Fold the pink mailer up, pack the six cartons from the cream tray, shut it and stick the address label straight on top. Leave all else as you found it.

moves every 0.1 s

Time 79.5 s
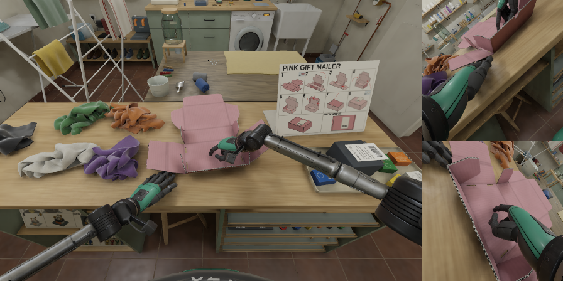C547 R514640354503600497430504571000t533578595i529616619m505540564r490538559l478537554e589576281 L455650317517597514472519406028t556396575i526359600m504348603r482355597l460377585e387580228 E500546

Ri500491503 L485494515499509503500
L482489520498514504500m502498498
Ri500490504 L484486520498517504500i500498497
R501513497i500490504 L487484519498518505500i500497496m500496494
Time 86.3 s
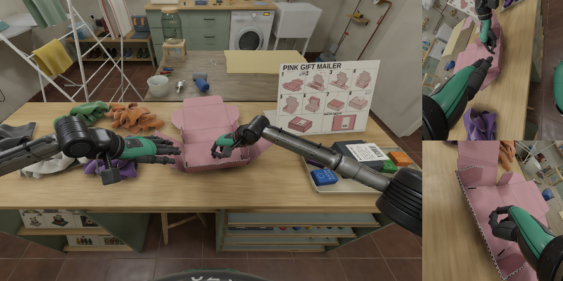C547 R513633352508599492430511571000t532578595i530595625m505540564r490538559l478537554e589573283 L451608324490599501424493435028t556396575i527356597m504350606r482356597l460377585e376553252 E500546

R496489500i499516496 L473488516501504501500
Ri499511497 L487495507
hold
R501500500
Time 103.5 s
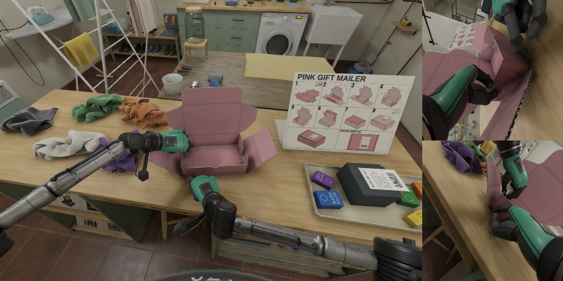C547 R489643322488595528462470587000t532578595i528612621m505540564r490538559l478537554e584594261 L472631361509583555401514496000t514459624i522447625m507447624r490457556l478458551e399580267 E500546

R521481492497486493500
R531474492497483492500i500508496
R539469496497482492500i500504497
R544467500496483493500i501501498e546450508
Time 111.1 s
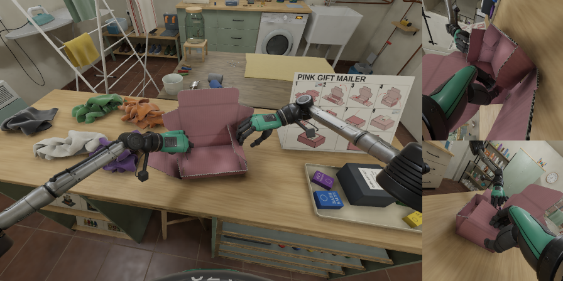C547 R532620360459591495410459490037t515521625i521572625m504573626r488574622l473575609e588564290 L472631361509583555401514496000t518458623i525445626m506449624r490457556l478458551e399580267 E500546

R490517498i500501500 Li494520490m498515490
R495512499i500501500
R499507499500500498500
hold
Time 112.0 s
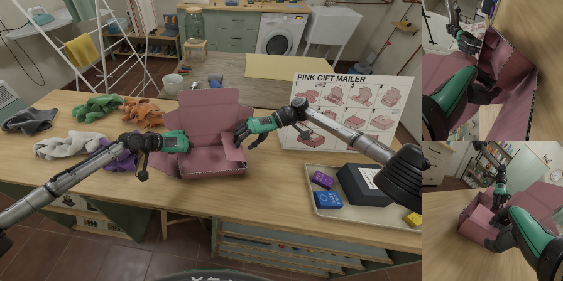C547 R531622359462592496408462489038t515521625i521574625m504574626r488574622l473575609e588565290 L473631361509583555401514496000t518458623i525445626m507449624r490457556l478458551e399580267 E500546

R515497495
R515499497i500499500
R509499499501500500500
Rm500499500
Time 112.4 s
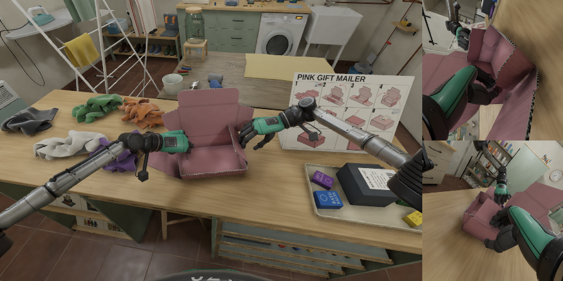C547 R535621357462593498408462489038t515521625i521573625m504574626r488574622l473575609e592565287 L472631361509583555401514496000t518458623i525445626m507449624r490457556l478458551e399580267 E500546

Lt502466481
Rm500500499
Rm500500499
R497495500499500500500
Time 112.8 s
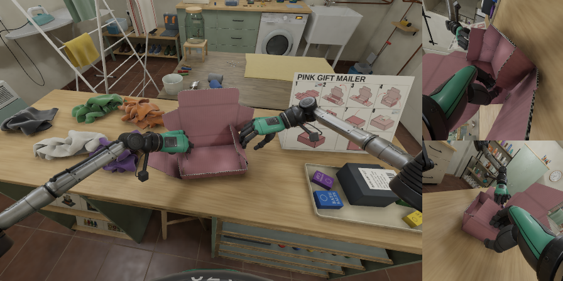C547 R536621357462593498408462489037t515521625i521572625m504573625r488574622l473575609e593565287 L472631361509583555401514496000t518458623i525445626m507449624r490457556l478458551e399580267 E500546

R493489499i500501500
R487491499498499500500
R484499498
R483508498e493501504
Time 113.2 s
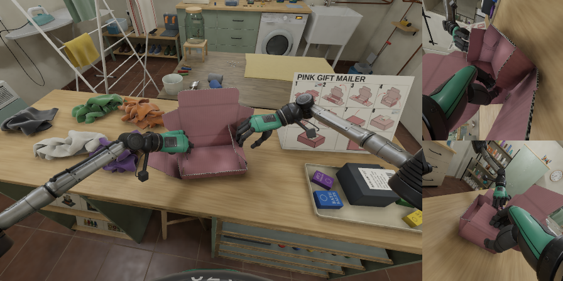C547 R531618357462592496408462489037t515521625i521572625m504573625r488574622l473575609e592564288 L472631361509583555401514496000t518458623i525445626m507449624r490457556l478458551e399580267 E500546

R487513499i500502501 Lt501466481
R496511500
R505508501i501504501m500501501
R511505501i501505501
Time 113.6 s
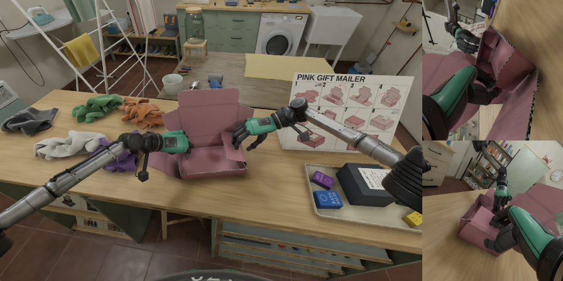C547 R529621357462592496408461489038t515521625i521573626m504573625r488574622l473575609e590565288 L472631361509583555401514496000t518458623i525445626m507449624r490457556l478458551e399580267 E500546

R513505501
R515505501501501499500
R515504502502501499500i499499500m500498500
R511503501
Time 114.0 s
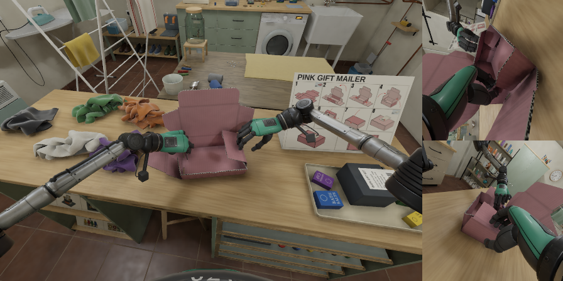C547 R534622357462592497408462489040t515521625i522577626m504574626r488574622l473575609e592565287 L473631361509583555401514496000t518458623i525445626m507449624r490457556l478458551e399580267 E500546

Ri499496500 Lt500466482
Ri500496499
Ri500496499
Lt500466481i493521490m498514492
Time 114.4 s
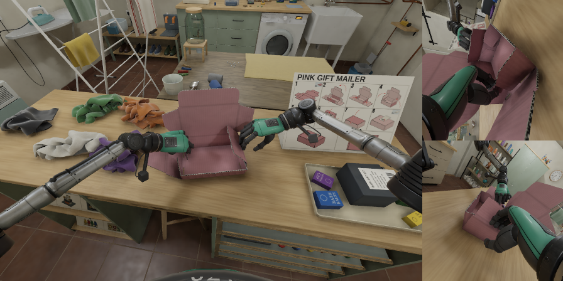C547 R536623357462593498408462489037t515521625i521572625m504573626r488574622l473575609e592565287 L473631361509583555401514496000t517459624i525445626m507449624r490457556l478458551e399580267 E500546

hold
R498498501
R492491501499500500500m500501500 Li493520490m500512493
R486488501498500500500
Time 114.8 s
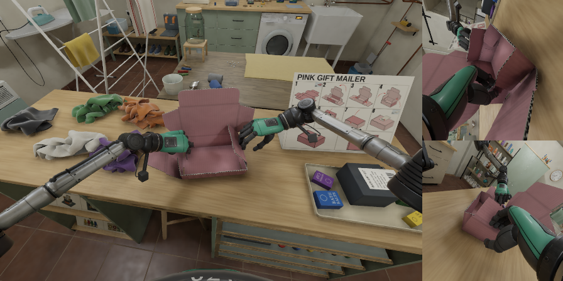C547 R534621357462593497408462489036t515521625i521571625m504572625r488574622l473575609e592565287 L472631361509583555401514496000t517459624i526446626m504449625r490457556l478458551e399580267 E500546

R481493499i500502500m500502500
R479504498 Lt501467482i494522489
R481514498i500503501m500502500
R486518499500500499500i500504501m500503501
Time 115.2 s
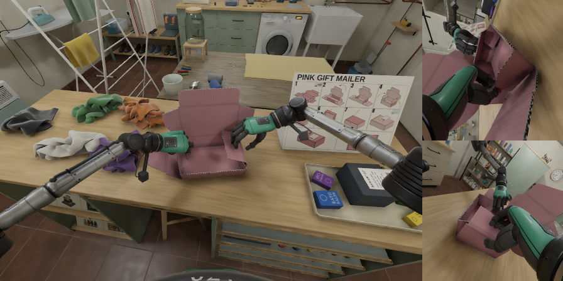C547 R527621357462592496408462490035t515521625i521570624m504572624r488574622l473575609e590566288 L472631361509583555401514496000t516458624i523445626m504448625r490457556l478458551e399580267 E500546

R493517499500500498500 Lt501467482i495523488
R498514499500500496500i500507502
R501513500500500495500i501507502m500499500
R501511500i501503501
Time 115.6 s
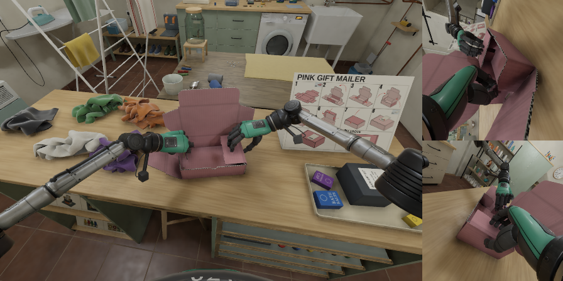C547 R526624357465593496407464490039t515521625i521575626m504575624r488574622l473575609e588567289 L473631361509583555401514496000t516458624i524445626m504448625r490457556l478458551e399581267 E500546

R502510500500500497500i500499500
R502510500i500498499
Ri500497499m500498502
Rm500497502
Rt500501500m500501502
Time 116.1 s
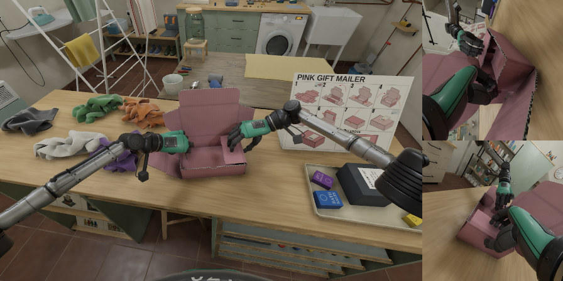C547 R526624357465594497407465489039t515521625i521575626m504575624r488574622l473575609e588567289 L472631361509583555401514496000t515458624i524446626m504448625r490457556l478458551e399581267 E500546

R505510500t500506499i499496499m500500501e501498501
R509509500t501510498i499494499m500499500
R513509501499500498500t501511498i499493499 Lt500467482
R515508501499501499500t501511498i500490499m500495500r500496500l500496500
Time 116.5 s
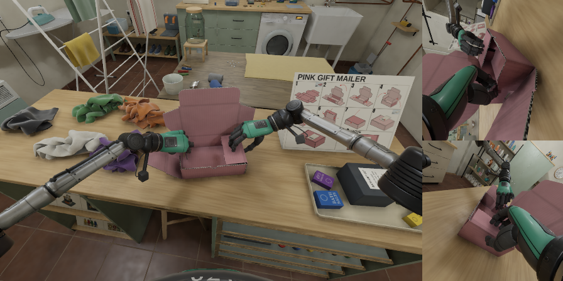C547 R528625357465593497407464489034t516529623i521577626m504578625r488574622l473575609e589566289 L473631361510583555401514496000t515458624i524446626m504448625r490457556l478458551e399580267 E500546

R516507501500501500500t500509498
R516506501500501500500t500505499
R515506501500500500500t500501500i500492499r500498500l500498500
R514506501500501501500t500498500i500493499r500498500
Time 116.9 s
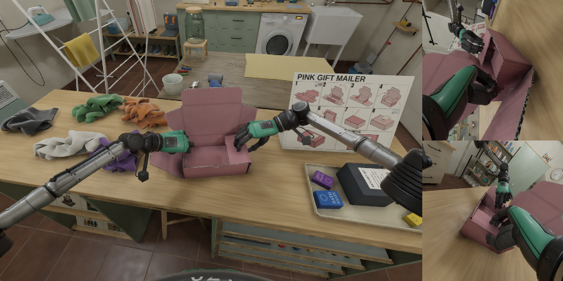C547 R532625357462593497408462490030t516532623i521575626m504577625r488570622l472571609e590566288 L473631361510583555401514496000t514458623i524447625m504447625r490457556l478458551e399580267 E500546

R512506501t500497501i500494499m500496500
Rt500496501i500495500 Lt501468483m501516492
R505506500500500498500t499490501i500498500r500504500l500505500
Rm500495500
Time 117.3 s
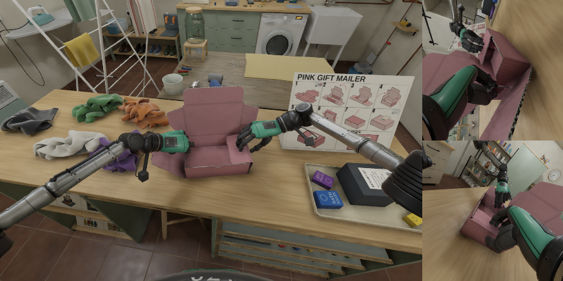C547 R534625357461592498408461490037t515525624i521575626m504578626r487572622l472573609e591566287 L473631361510583555401514496000t513459624i523448625m503446626r490457556l478458551e399581267 E500546

Ri500497499m500494499
Ri500496499m500493499 Lt501479491i497512495m501510495
Rm500492499 Lt500496499i500502499m500502499
Ri500496500m500491499 Lt500501500i500499500m500499500
Ri500495500m500491499 Lt500501500i500498500m500498500
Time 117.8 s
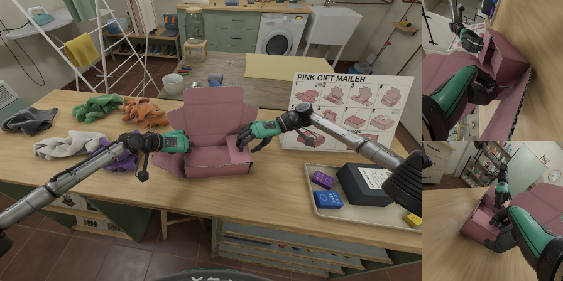C547 R534625357461592498408461490040t515521624i521575626m504577626r487574622l472575609e591566287 L473631361510583555401514496000t512461624i524446625m503445626r490457556l478458551e399581267 E500546

Rm500490498 Lt500501500i500498500m500498500
Ri500495499m501490498 Lt501502500i500498500m500498500
Rm501489498 Lt501508500i500492500m500493500r500502502l500501502
Lt502511500i500490500m501491500r500501504l500501503
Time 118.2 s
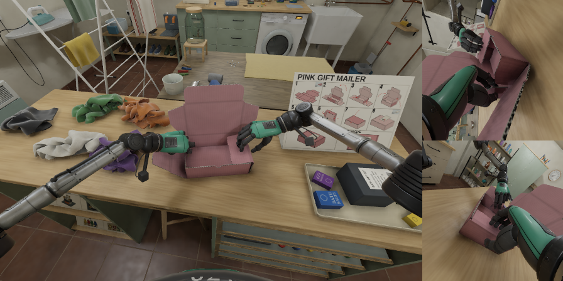C547 R534625357461592498408461490037t515521624i521572625m504574625r487574622l472575609e591566287 L473631361510583554401514496010t513466624i524441625m503440626r490458557l478459552e400581267 E500546

Rm500491498 Lt502508500m502493499r500502507l501502506
Lm502496499l501501503
R504506500 Lm502499500r500500504
Ri500498500 Lt500501500i500499500r500500502l501501503
Lr500500502l500501504
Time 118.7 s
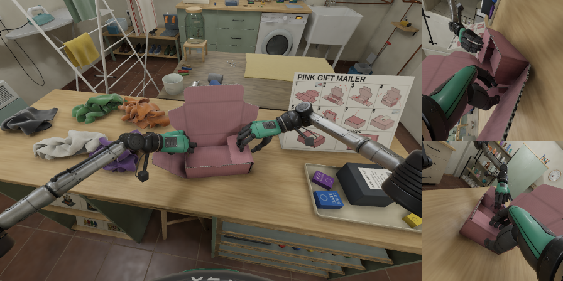C547 R534625357461592498408461490037t514520624i521572625m504573625r487574622l472575609e591566287 L473631361510583554401514496022t515472624i524435625m506434625r490459563l479460556e400581267 E500546

Ri500499500 Ll500501503
Rm500491498 Lr500501502l500500502
hold
hold
Ri501500500
Rm500490498
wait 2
Ri499500500
Ri499501500
hold
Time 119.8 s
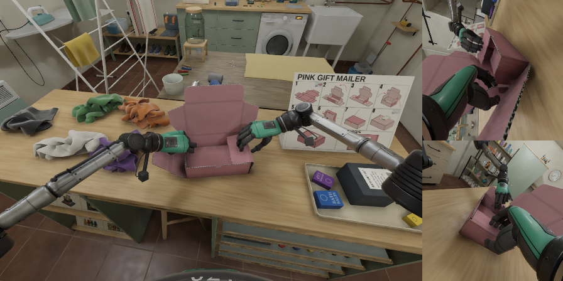C547 R534625357461592498408461490038t514520624i521572625m504573625r487574622l472575609e591566287 L473631361510583554401514496023t515472624i524434625m506435626r490460566l479461560e400581267 E500546

hold
L500481500495499501500
L500461499490499502500
L497448497486498504500
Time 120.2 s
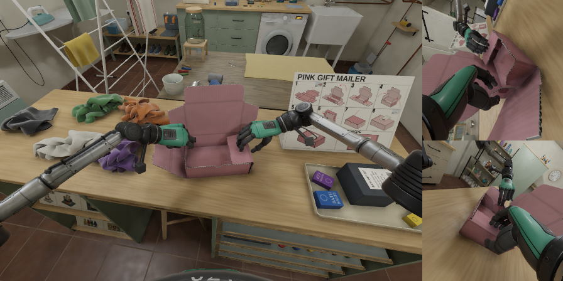C547 R534625357461592498408461490038t514520624i521573625m504573625r487574622l472575609e591566287 L472622360508588547401512494023t515472624i524434625m506435626r490460566l479461560e398578269 E500546

L495451493484498504500
L491455488483498504500
L488460484482498504500e491477511
L484467478482498505500
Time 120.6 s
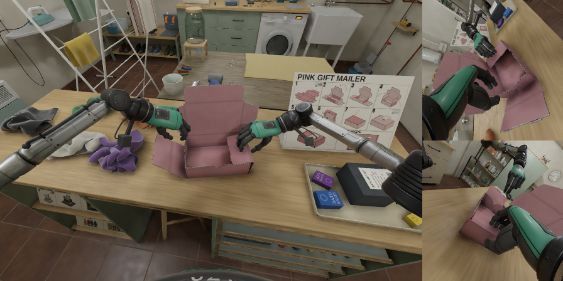C547 R534625357461592498408461490038t514520624i521573625m504573625r487574622l472575609e591566287 L468605354501596527401505489023t515472624i524434625m506435626r490460566l479461560e395569274 E500546

L483474476483498504500
L488486483488499503500
hold
hold
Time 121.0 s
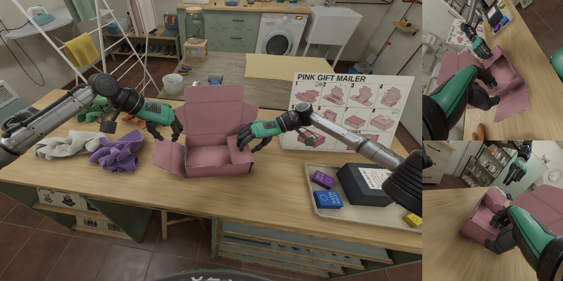C547 R534625357461592498408461490038t514520624i521573625m504573625r487574622l472575609e591566287 L464600348498599514401500487023t515472624i524434625m506435626r490460566l479461560e393565275 E500546

hold
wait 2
Lt500504501i500494502m500497500r500500501
Rm501490498 Lt500516503i500481503m500487502r500502512l501501504
Lt500530501i498472501m499475502r498488541l501500525
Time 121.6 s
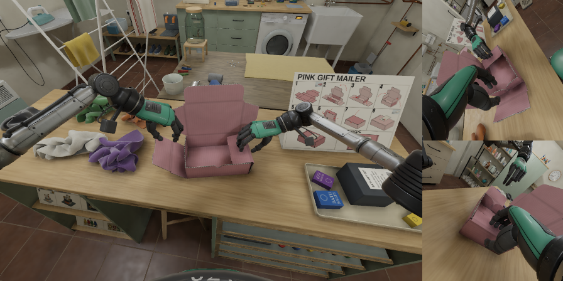C547 R534625357461592498408461490038t514520624i521573625m504573625r487574622l472575609e591566287 L464600348498599514401500487034t515477626i524427627m506430626r491461569l479461561e393565275 E500546

Lt500534498i497468497m498472501r496461553l497476545
Lt500525496i498478496m498473498r496436540l492442539
Lm499482497r499451516l493441518
Lr501475501
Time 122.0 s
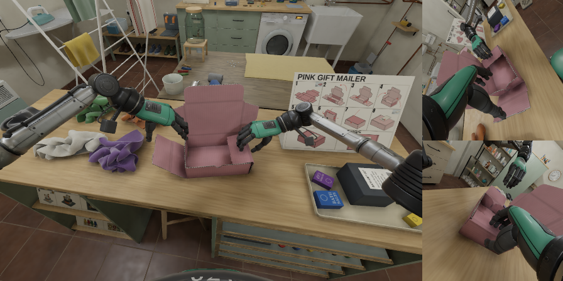C547 R534625357461592498408461490038t514520624i521573625m505573625r487574622l472575609e591566287 L464600348498599514401500487096t515511623i521395624m504397626r486406624l473413609e393565275 E500546

Lr501488498l500485495
hold
Rm500489498 L496499501t500490501i500510501m500506500r500504499l500512504
L488499501500500499500t500484501i500515501m500512500r500511500l500507504
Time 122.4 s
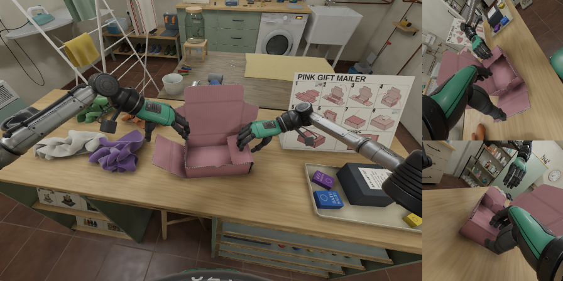C547 R534625357461592498408461490038t514520624i521573625m505573625r487574622l472575609e591566287 L464600348498599514401500487096t515510623i521397625m504395625r487396622l472401605e392565275 E500546

L481498501501500499500t500485501i500514501m500513501r500511500l500506503
Rm500489498 L479499501501500499500t500487500i500512500m500513500r500511500l500505502
L479499502501500499500t500487500i500512500m500512500r500511500l500512502
L479500502501500498500t500486500i500511500m500512500r500511500l500514501
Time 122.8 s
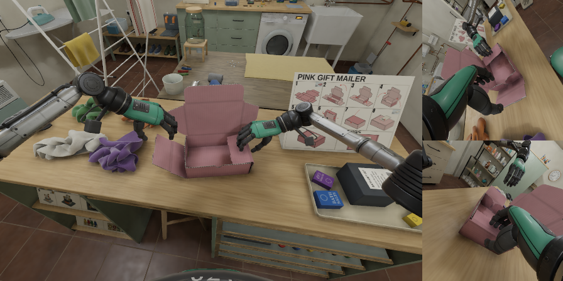C547 R534625357461592498408461490037t514520624i521573625m504573626r487574622l472575609e591566287 L456599348500599515401502487062t515491624i521416625m504412625r488412622l472413610e389563271 E500546

L479501502t500488500i500511500m500512500r500512500l500511500
Rm500490498 L479502502501500499500t500497500i500505500m500511500r500511500l500503499
L479504501501500498500t500498500i500505500m500505500r500505500l500503500
L479505502t500502500i500501500m499500500r500503500
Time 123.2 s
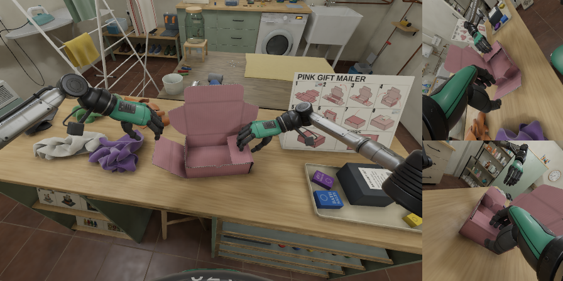C547 R534625357461592498408461490037t514520624i521573625m504573626r487574622l472575609e591566287 L447600348502599517401504487042t515482624i521425625m504425625r488425622l472423609e385562267 E500546

L480507502501501498500t501491498i500506499m500501499
L482509502502501498500t500499500i500501500m500502500
L483512502502500497500t500494500i500504500
L486515501502500497500t501486497i499508498m500505499
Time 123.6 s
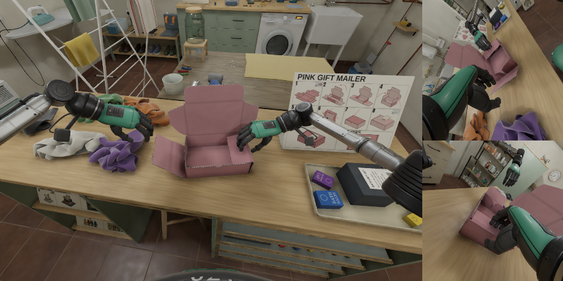C547 R534625357461592498408461490037t514520624i521573625m504573626r487574622l472575609e591566287 L439603349506598520401508488036t515478624i521428625m504426625r488426622l472425609e383562263 E500546

L489518501502501497500t500501500i500499500m500501500
L493520501502501497500
L496521502503500497500
L499522501502500497500t500504501
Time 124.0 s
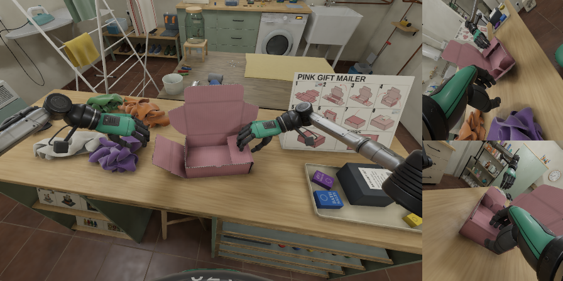C547 R534625357461592498408461490037t514520624i521573625m504573626r487574622l472575609e591566287 L436610349510597523401513489035t515478624i521428625m504427625r488426622l472425609e383564260 E500546

L501522501502500497500i500499500
Rm500491497 L502522501502501497500e503506497
L503517501502501498500
L501509500501500499500
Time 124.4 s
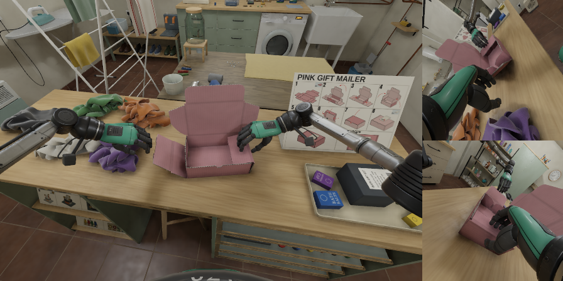C547 R534625357461592498408461490037t514520624i521573625m504571624r487574622l472575609e591566287 L436619349514596525402517491037t515479624i521427625m504427625r488426622l472425609e384567259 E500546

L501503500
hold
Rm500495500
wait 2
Rm500496500 L514500503498501496500
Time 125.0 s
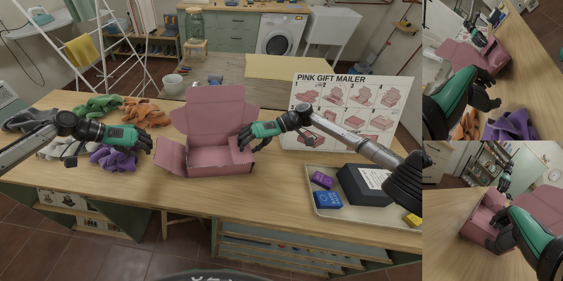C547 R534625357461592498408461490036t514520624i521573625m504571624r487574622l472575609e591566287 L436620349514596526402517490037t515479624i521427625m504427625r488426622l472425609e384567259 E500546

Rm500496501 L527500505497501492500
Rm501497501 L535497506495502489500
Rm501498501 L534493506495502488500
L535492505494502489500m500498501
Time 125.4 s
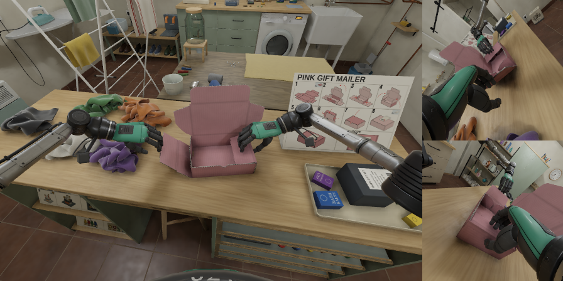C547 R535626357462592498408462491036t514519624i521573625m504568625r487574622l472575609e591566287 L448618351528594520405530491035t515479624i521429625m504430624r488426622l472425609e389572263 E500546

Rm500502501 L536494504494502490500m500497501
Rt501502500m500502501 L538499504493503492500m500495502
Rm500503501 L538504505493503494500m500495502
Rt501503500 L538505505493503497500
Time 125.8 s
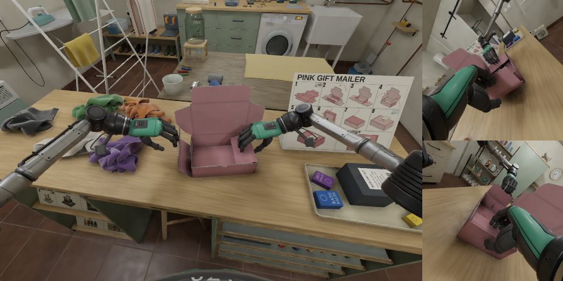C547 R535626357462593498408462491038t515519624i521573625m504571626r487574622l472575609e590566287 L463615352541591512409542491038t515479624i521427625m504425626r488426622l472425609e397576269 E500546

Rm500502500 L537506505494503499500e520504520
Rt501503501 L536509504495502500500
Rt501503501m499501500 L531512504
Rm499501500 L520509502499500500500m500501500
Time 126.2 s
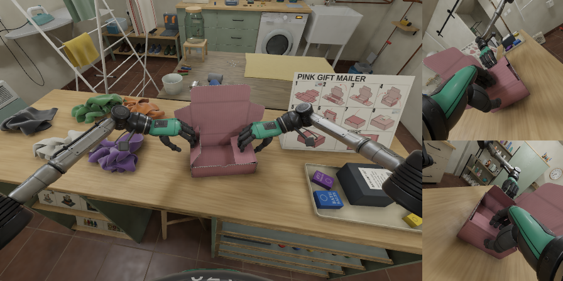C547 R535626357462593498408462491039t515519625i521573625m504573625r487574622l472575609e591566287 L476619353542591504410542491037t515479624i521428625m504426626r488426622l472425609e405578276 E500546

hold
Rt500504499
Li500497501
Li500496501
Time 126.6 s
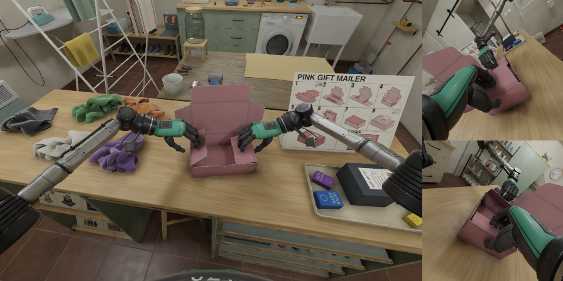C547 R535626357463593498408462491039t515519625i521573625m504574625r487574622l472575609e591566287 L478619354542591504410542491036t515479624i521429625m504428625r488426622l472425609e406579277 E500546

Rt501505499 L504502500500501500500m500497501
Rm500499500 L510503502i500495501m500497500
L514507503500501502500
L511512502500501505500
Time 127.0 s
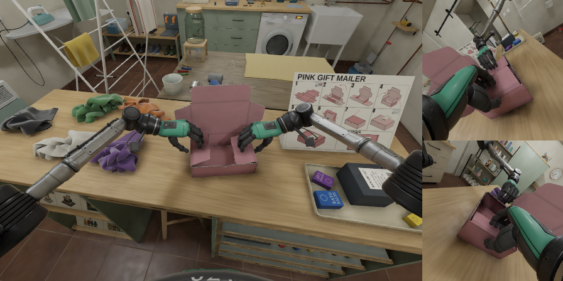C547 R535626357462593498408462491039t515520625i521573625m504574625r487574622l472575609e591566287 L482621354541591503409541492038t515479624i521427626m504426625r488426622l472425609e409579278 E500546

L506516501500500508500i500496500
Rt500505499m501498500 L502518500499500511500
L500518500499500514500i500501500m500500501
L500516500499500516500i500503500m500501501
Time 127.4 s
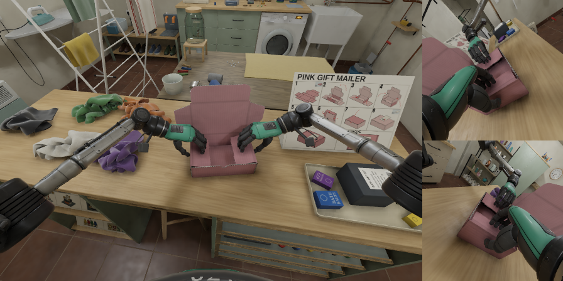C547 R535626357462593498408462491038t515521624i521573625m504574626r487574622l472575609e591566287 L482628354526597502404526492040t515479624i521425626m504424626r488426622l472425609e411578281 E500546

L501513500499500516500
L502512500499500517500m500502500
Rm500497499 L501515500499500515500m500502500
L501517500499500512500i500502499m500502499
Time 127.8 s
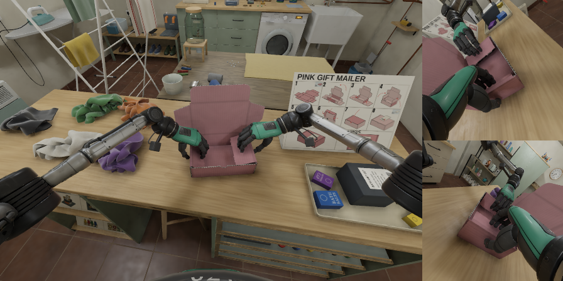C547 R535626357462593498408462491038t515521624i521573625m504575626r487574622l472575609e590566287 L482633354505600500400505492039t515479624i521426626m504426626r488426622l472425609e413575285 E500546

Rm500496499 L500515500499500508500m500502499
Rt500504500 L500508500m500502499
hold
Rt500503500
Rt500502500m500496499
Rm500495499 Lt500497500i500499501m500500501r500503500l500502500
